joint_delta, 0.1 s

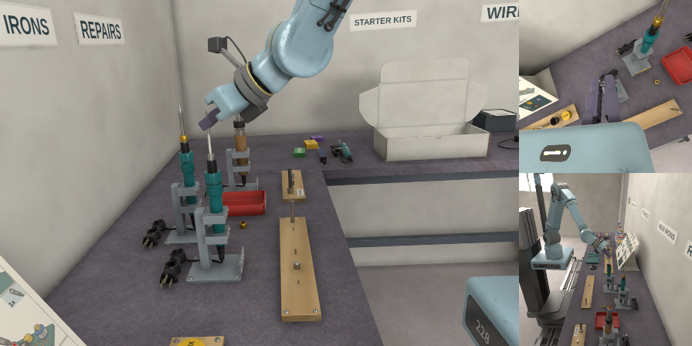R joints 41 23 3 121 128 27 22, 532 -305 285, 78 -24 -57, -30 -95 0, 5. Torso joints 483. Base. Camera 411 347 404, 6 -95 -31, -100 -4 -7

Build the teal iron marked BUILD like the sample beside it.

R497506497503511508484495 B500500500
